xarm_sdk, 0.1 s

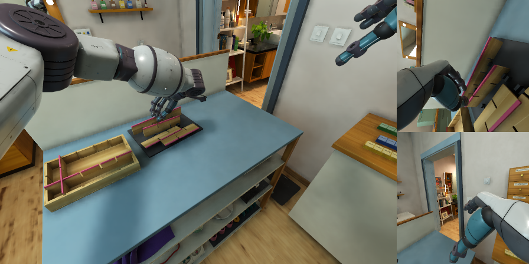R 680 -278 1327, 62 38 -69, 77 -48 42, 119, tips 21 -14 152, 30 130 154, 6 130 155. L 861 285 953, -37 51 -78, -74 -66 -8, 16, tips 21 -40 153, 30 -76 154, 6 -76 154. Base. Camera 222 11 1398, 77 10 -63, 13 -99 0
right.set_servo_cartesian([679.8, -278.4, 1327.5, 148.4, -35.9, 78.0])
right.set_gripper_position(850)
right.move_thumb(21.3, -13.6, 151.9)
right.move_index(29.9, 129.6, 153.6)
right.move_middle(5.7, 130.3, 154.5)
left.set_servo_cartesian([861.1, 285.2, 953.1, -174.2, 38.2, -44.7])
left.set_gripper_position(114)
left.move_thumb(21.2, -39.5, 152.9)
left.move_index(30.0, -75.8, 154.3)
left.move_middle(6.5, -76.0, 153.8)
base.move(0.0, 0.0, 0.0)

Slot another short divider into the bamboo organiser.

right.set_servo_cartesian([679.6, -278.4, 1327.6, 148.4, -36.0, 78.1])
right.move_thumb(21.2, -13.5, 151.9)
right.move_index(30.0, 129.5, 153.6)
right.move_middle(5.7, 130.2, 154.5)
left.set_servo_cartesian([861.7, 285.1, 949.2, -174.3, 38.3, -44.5])
left.move_thumb(21.3, -39.5, 152.9)
left.move_middle(6.5, -75.9, 153.8)
